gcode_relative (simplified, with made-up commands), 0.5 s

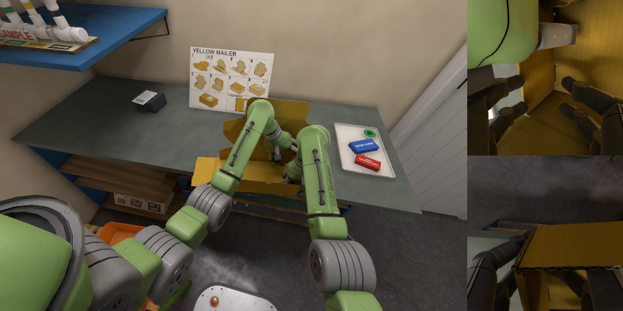R 532 -110 822, 1 -2 -100, -13 99 -2, 3, tips 19 -18 149, 18 1 138, -18 4 141, -18 -16 149. L 616 -72 880, 13 -50 -86, -9 86 -51, 43, tips 18 26 147, 18 -32 147, -18 -29 147, -18 26 147. Base. Head 14 50. Camera 106 19 1460, 62 15 -77, 24 -97 0

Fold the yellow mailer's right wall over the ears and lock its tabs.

T1 G91 G1 X0.0 Y0.0 Z0.0 A0.0 B0.0 C0.0 S0.0
T1 M100 (thumb) -0.1 -1.7 0.7
T1 M100 (index) 0.0 3.0 1.9
T1 M100 (middle) 0.0 2.1 1.0
T1 M100 (ring) 0.0 -4.4 1.2
T2 G91 G1 X0.0 Y0.0 Z0.0 A0.0 B0.0 C0.0 S23.4
T2 M100 (index) 0.0 4.4 -1.4
T2 M100 (middle) 0.0 2.5 -0.3
